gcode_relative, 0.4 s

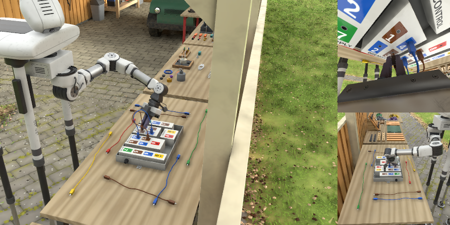R 606 133 86, -28 -50 -82, 87 -50 0, 12. Base. Camera 1152 -1315 1026, -24 84 -48, 96 28 2

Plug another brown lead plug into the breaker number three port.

G91 G1 X-0.1 Y0.1 Z-11.6 A0.4 B-0.2 C0.0 S0.0
